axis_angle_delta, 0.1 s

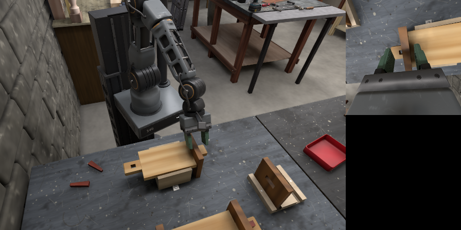R 443 0 140, 44 -13 -89, -27 -96 0, 48. Base. Camera 779 -344 715, -59 42 -69, 55 83 3

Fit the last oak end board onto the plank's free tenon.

position: 3.0 1.3 2.1; rotation: 0.09 0.98 0.20 0.1
base: 0.0 0.0 0.0
